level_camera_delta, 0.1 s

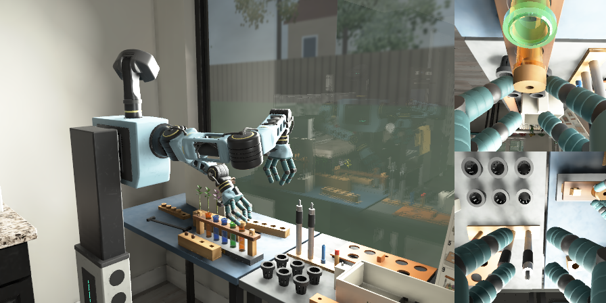R 182 333 1261, 0 100 0, -71 -1 71, 28, tips 18 -23 131, 19 22 131, -19 22 131, -19 -22 131. L 57 514 1349, 46 75 -48, 71 1 70, 23, tips 19 19 131, 19 -20 131, -19 -15 130, -19 15 130. Base. Camera 673, 0 18 98, 100 2 0

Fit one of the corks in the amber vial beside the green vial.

R500500500500500500501t500500500i500500500m500500500r500499500 L499502501500500500485t500496499i500505499m500501500r500500500
